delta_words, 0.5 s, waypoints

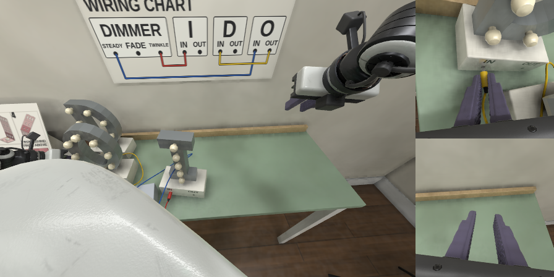R 258 234 368, 12 75 66, 99 0 -17, 31. L -512 538 399, 44 72 53, 86 -50 -4, 11. Base. Head 35 45. Camera 572, 0 71 71, 100 0 0

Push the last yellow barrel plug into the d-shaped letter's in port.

R right 0 L away 10 close 11 B500500500 E500500
